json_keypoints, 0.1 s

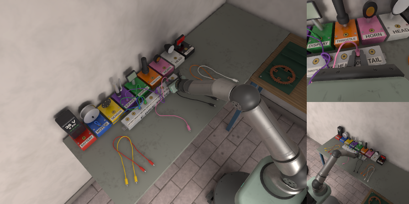R 790 -76 53, 79 -8 -61, -10 -99 0, 12. Camera 277 479 1117, 39 -32 -86, -72 -69 -7
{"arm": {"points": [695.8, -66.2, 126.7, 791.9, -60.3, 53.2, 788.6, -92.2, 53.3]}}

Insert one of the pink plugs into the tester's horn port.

{"arm": {"points": [696.4, -66.7, 127.6, 791.8, -66.9, 54.2, 789.7, -87.1, 54.3]}}
